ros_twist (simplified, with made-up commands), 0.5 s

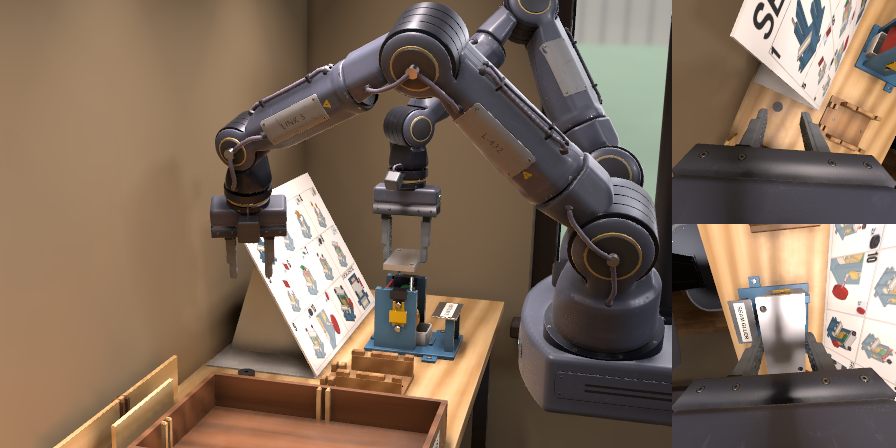R 393 -131 166, 0 -1 -100, 100 1 0, 53. L 587 119 187, 10 -35 -93, -94 -33 2, 43. Base. Camera 104 1397 552, 26 -94 -21, -96 -27 2

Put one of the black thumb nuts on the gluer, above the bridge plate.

right_twist: {linear: {x: -0.002, y: 0.001, z: -0.002}, angular: {x: 0.00, y: 0.00, z: 0.00}}
right_gripper: {position: 0.044}
left_twist: {linear: {x: 0.018, y: 0.000, z: -0.228}, angular: {x: -0.01, y: -0.03, z: -0.06}}
left_gripper: {position: 0.043}
cmd_vel: {linear: {x: 0.000, y: 0.000}, angular: {z: 0.000}}
